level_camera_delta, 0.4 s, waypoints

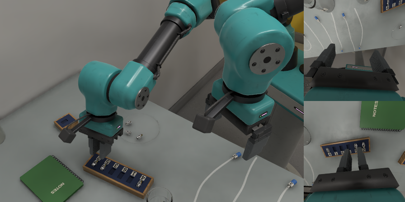R -136 568 457, -11 97 -22, -89 0 45, 19. L 148 403 364, 0 100 0, -52 0 85, 94. Camera 664, -1 66 75, 100 1 0

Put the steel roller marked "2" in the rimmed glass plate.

R490561486499502501500 L500500500
